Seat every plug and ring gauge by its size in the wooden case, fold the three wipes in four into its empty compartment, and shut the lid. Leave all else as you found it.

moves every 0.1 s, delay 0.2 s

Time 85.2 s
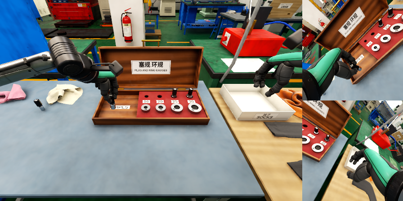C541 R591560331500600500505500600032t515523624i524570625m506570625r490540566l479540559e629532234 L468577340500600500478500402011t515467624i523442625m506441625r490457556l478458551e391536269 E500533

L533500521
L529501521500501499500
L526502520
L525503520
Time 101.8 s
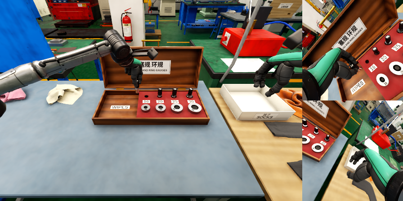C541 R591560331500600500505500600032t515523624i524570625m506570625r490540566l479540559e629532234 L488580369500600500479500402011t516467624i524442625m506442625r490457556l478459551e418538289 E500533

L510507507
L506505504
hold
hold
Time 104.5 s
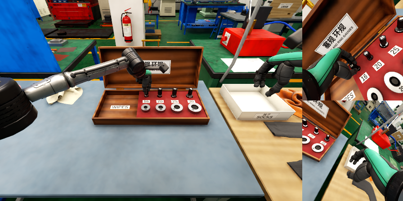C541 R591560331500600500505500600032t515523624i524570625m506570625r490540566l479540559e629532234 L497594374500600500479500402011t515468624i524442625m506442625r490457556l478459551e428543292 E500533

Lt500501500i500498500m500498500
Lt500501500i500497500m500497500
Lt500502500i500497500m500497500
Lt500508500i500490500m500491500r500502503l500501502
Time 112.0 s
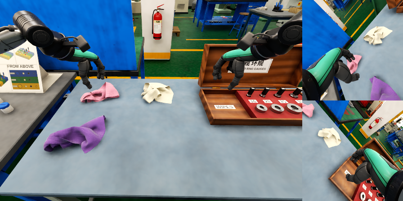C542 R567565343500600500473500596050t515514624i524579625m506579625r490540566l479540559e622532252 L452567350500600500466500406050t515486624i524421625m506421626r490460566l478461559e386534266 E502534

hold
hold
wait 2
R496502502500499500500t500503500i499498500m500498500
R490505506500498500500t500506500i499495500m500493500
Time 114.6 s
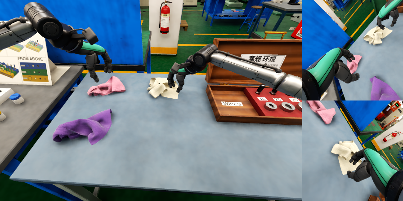C544 R529597368500600499452501588030t515525624i524569626m506569625r490540566l478539560e593544281 L456567352500600500463500407050t515486624i524421625m506421626r490460566l478461559e387533270 E504536

R499507500
R499511500501499501500e500502500
R498513500
R499513500
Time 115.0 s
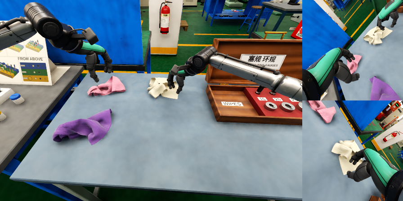C544 R529599368500600500452500588030t515524624i524569626m506569625r490540566l478539560e592544281 L456567352500600500463500407050t515486624i524421625m506421626r490460566l478461559e387533270 E504536

R499512499
R499509499
R499507500
R500504500
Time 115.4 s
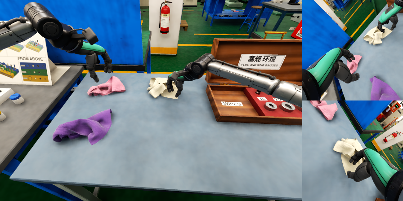C544 R528605368499600500451499587030t515524624i524569626m506569625r490540566l478539560e592547281 L456567352500600500463500407050t515486624i524421625m506421626r490460566l478461559e387533270 E504536

R500503500
hold
hold
hold
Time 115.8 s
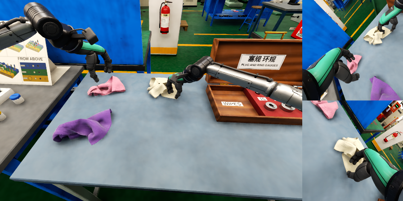C544 R528606368499600500451499587030t515524624i524569626m506569625r490540566l478539560e591547281 L456567352500600500463500407050t515486624i524421625m506421626r490460566l478461559e387533270 E504536

Rt500505500i500494500m500495500
hold
Ri500494500m500495500
Rt500504500i500494500m500495500
Ri500494500m500495500
Rt500504500i500494500m500495500
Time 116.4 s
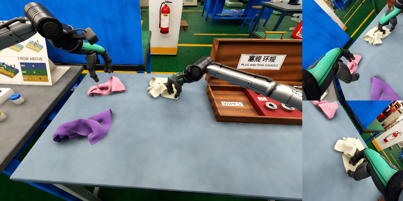C544 R528606368499600500451499587020t515529624i524563626m506564625r490540566l478539560e591547281 L456567352500600500463500407050t515486624i524421625m506421626r490460566l478461559e387533270 E504536

Rt500504500i500494500m500495500
Rt500504500i500493500m500495500
Rt500504500i500493499m500495500
Rt500504500i500493498m500495500
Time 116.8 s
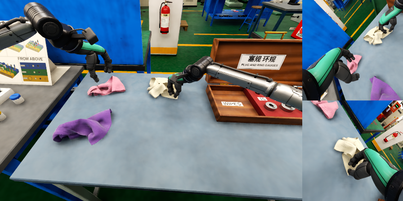C544 R528606368499600500451499587009t515533624i524556626m506558626r490540566l478539560e591547281 L456567352500600500463500407050t515486624i524421625m506421626r490460566l478461559e387533270 E504536

Rt500504500m500495500
Rt500504500m500494499
Rt500505500m500495500
Rt500505500
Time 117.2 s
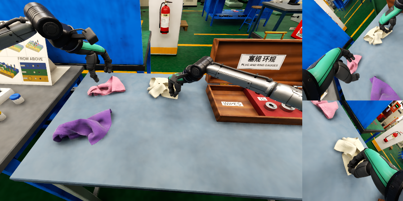C544 R528606368500600500451499587000t515538624i524548625m506551626r490540566l478539560e591547281 L456567352500600500463500407050t515486624i524421625m506421626r490460566l478461559e387533270 E504536

Rt500507500
Rt500508499m500498499
Ri499499500m500497498
Rt500505498i500501500m500499498
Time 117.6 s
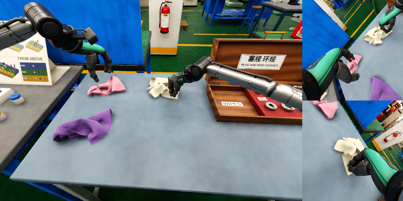C544 R528606369499600500451499587000t515540626i525548625m506548626r490540566l478539560e591547281 L456567352500600500463500407050t515486624i524421625m506421626r490460566l478461559e387533270 E504536

Rt500495499i500507501m500508500
Rt500487499i500517501m500515501
Rt500483499i500520500m500516500
Ri500515499m500514499
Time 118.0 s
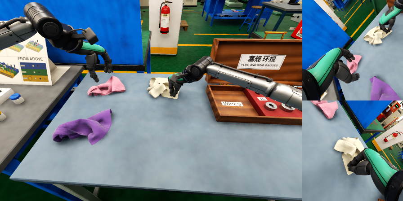C544 R528606368500600500451499587000t515540625i524549625m507551626r490540566l478539560e591547281 L456567352500600500463500407050t515486624i524421625m506421626r490460566l478461559e387533270 E504536

Ri499509499
Ri499503500
hold
hold
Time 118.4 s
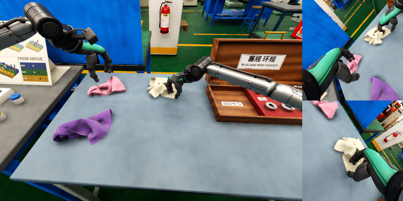C544 R528606368500600500451499587030t515524624i524570626m507569625r490540566l478539560e591547281 L456567352500600500463500407050t515486624i524421625m506421626r490460566l478461559e387533270 E504536

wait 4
R500501499
R500502500
R501502500
R500503500
hold
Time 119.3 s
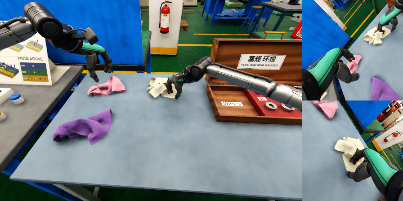C544 R528606369499600501451499587032t515523624i523570626m507570625r490540566l478539560e591547281 L456567352500600500463500407050t515486624i524421625m506421626r490460566l478461559e387533270 E504536

Ri501500499
R501503499
hold
Ri500501500
hold
R500503500t500504500i500497501m500495500
hold
Rt500505500i500496500m500495500
Rt500505500i499494500m500495500
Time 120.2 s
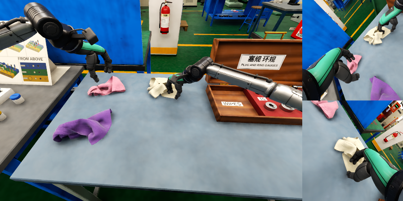C544 R528607369499600501451499587031t515524624i524570625m507569625r490540566l478539560e591548281 L456567352500600500463500407050t515486624i524421625m506421626r490460566l478461559e387533270 E504536

Rt500504500m500495500
Rt500505500i500495500m500495500
Rt500505500i500494500m500495500
Rt500506500i500494500m500495500
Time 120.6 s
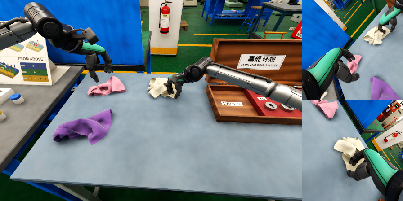C544 R528607369499600501451499587020t515528625i523564626m507562625r490540566l478539560e591548281 L456567352500600500463500407050t515486624i524421625m506421626r490460566l478461559e387533270 E504536

Rt500507500i500494500m500495500
Rt500507500i500494500m500495500
Rt500508499i500494500m500495500
Rt500509499i500493499m500495500
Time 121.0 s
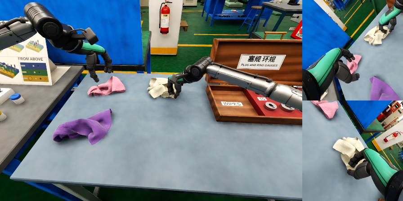C544 R528606369499600500451499587010t515531625i524557626m507556625r490540566l478539560e591548281 L456567352500600500463500407050t515486624i524421625m506421626r490460566l478461559e387533270 E504536

Rt500508499i500493498m500494500
Rt500508499
Ri499498499m499498499
Rt501516495i497494498m499494497r500500498l501500499
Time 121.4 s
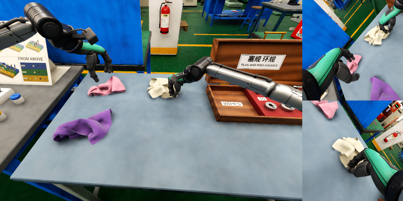C544 R528606369499600501451499587000t515536626i525550626m507550626r490540566l478539560e591548281 L456567352500600500463500407050t515486624i524421625m506421626r490460566l478461559e387533270 E504536

Rt502524491i496491497m498491495r500500497l501500497
Rt502528488i496488495m498488493r500500497
Rr500500497l501500497
Rr500500497
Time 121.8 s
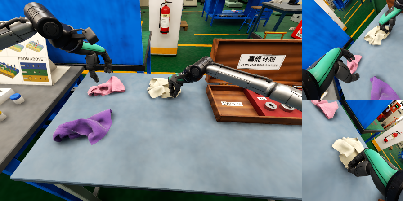C544 R528606369499600501451499587000t515536626i523548625m506549626r490540564l479539558e591548281 L456567352500600500463500407050t515486624i524421625m506421626r490460566l478461559e387533270 E504536

Rr500500497l500500498
Rr500500497l500500498
Rl500500498
R500502500r500501497l500501498
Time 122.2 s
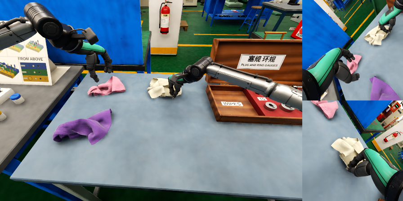C544 R528606369500600501451499587000t515538625i523548625m508548625r490540560l479539555e591548281 L456567352500600500463500407050t515486624i524421625m506421626r490460566l478461559e387533270 E504536

R500500500l500501498
R500495500
R500489500r499501499l500501499
R500484499m497490495l500501499
R500482499t503523491r500501499
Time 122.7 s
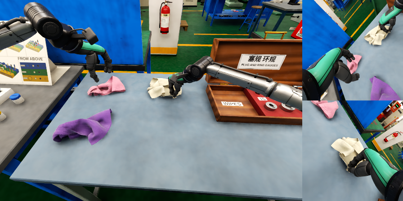C544 R528606368500600500451500587000t515538625i523548625m508548625r491541557l479540552e591547281 L456567352500600500463500407050t515486624i524421625m506421626r490460566l478461559e387533270 E504536

R500482499r500501499
R500482499
R499479498r500501499
R498474496501500500500e505487499
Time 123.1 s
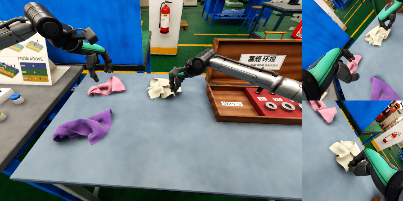C544 R528599368500600501451499587000t515542624i524548625m507545624r490542556l478541551e593545281 L456566352500600500463500407050t515486624i524421625m506421626r490460566l478461559e387533270 E504536

R498470495502500501500e507486498
R498468494502500501500e507487497
R497467493502500501500e506488497
R496467492502500501500e505488497
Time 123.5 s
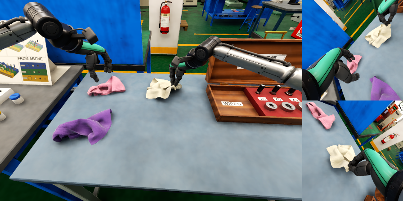C544 R528588367499600502451498587000t516543624i524549625m507545624r490543556l478541551e595540280 L456566352500600500463500407050t515486624i524421625m506421626r490460566l478461559e387533270 E504536

R496467492502500501500e505488497
R497467492502500501500e504488498
R498467492502500501500e505489497
R498467491502500501500e504488497
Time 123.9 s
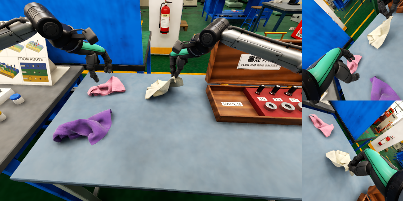C544 R526574364497600506452494587000t516543624i524549625m507545624r490543556l478541551e597535279 L456567352500600500463500407050t515486624i524421625m506421626r490460566l478461559e387533270 E504536

R499469489502499502500e506489495
R501468487503499502500
R501470485503499502500
R501470485503499502500
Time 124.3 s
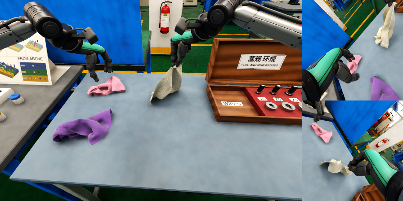C544 R525559360495599509452490587000t516542624i524548625m507545624r490543556l478541551e599530277 L456567352500600500463500407050t515486624i524421625m506421626r490460566l478461559e387533270 E504536

R501470485503499502500
R502469485503499502500
R502470484503499502500
R501469484504499502500
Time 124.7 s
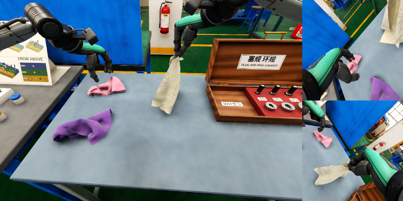C544 R526546354492599514451484586000t516543624i524549625m507545624r490543556l478541551e603526274 L456567352500600500463500407050t515486624i524421625m506421626r490460566l478461559e387533270 E504536

R501470485503499502500e507490492
R501471486503499502500e505489493
R501477489e504491494
R500483491502499501500
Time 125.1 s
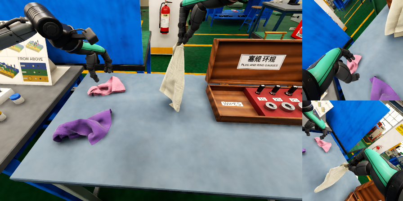C544 R526532348489597520450477584000t516543624i524549625m507545624r490543556l478541551e606522270 L456566352500600500463500407050t515486624i524421625m506421626r490460566l478461559e387533270 E504536

R501492495
hold
hold
hold
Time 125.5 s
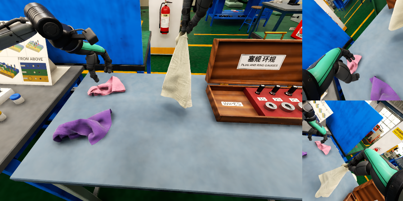C544 R526525344487597522450474583000t516543624i524549625m507545624r490543556l478541551e608520269 L456567352500600500463500407050t515486624i524421625m506421626r490460566l478461559e387533270 E504536

hold
hold
hold
hold
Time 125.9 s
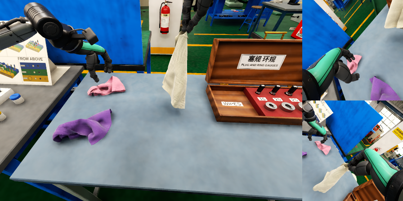C544 R526525344487597522450474583000t516543624i524549625m507545624r490543556l478541551e608520268 L456567352500600500463500407050t515486624i524421625m506421626r490460566l478461559e387533270 E504536

hold
hold
hold
hold
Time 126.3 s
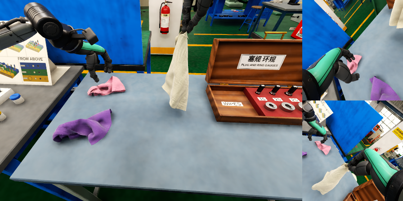C544 R526525344487597522450474583000t516543624i524549625m507545624r490543556l478541551e608520268 L456567352500600500463500407050t515486624i524421625m506421626r490460566l478461559e387533270 E504536

hold
hold
hold
hold
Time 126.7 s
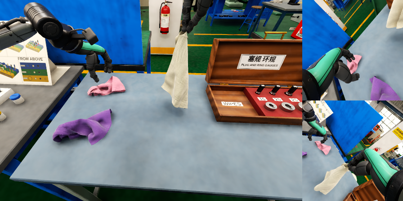C544 R526525344487597522450474583000t516543624i524549625m507545624r490543556l478541551e608520268 L456567352500600500463500407050t515486624i524421625m506421626r490460566l478461559e387533270 E504536

hold
hold
hold
hold
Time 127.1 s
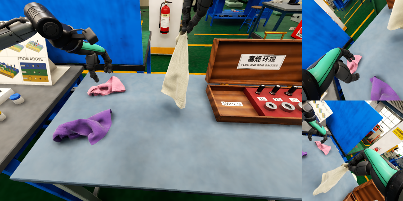C544 R526525344487597522450474583000t516543624i524549625m507545624r490543556l478541551e608520268 L456567352500600500463500407050t515486624i524421625m506421626r490460566l478461559e387533270 E504536

hold
hold
hold
hold
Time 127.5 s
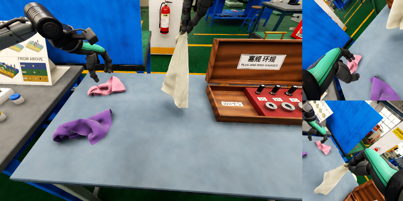C544 R526525344487597522450474583000t516543624i524549625m507545624r490543556l478541551e608520268 L456567352500600500463500407050t515486624i524421625m506421626r490460566l478461559e387533270 E504536

hold
hold
hold
hold
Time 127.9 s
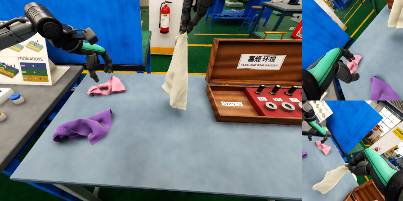C544 R526525344487597522450474583000t516543624i524549625m507545624r490543556l478541551e608520268 L456567352500600500463500407050t515486624i524421625m506421626r490460566l478461559e387533270 E504536

hold
hold
hold
hold
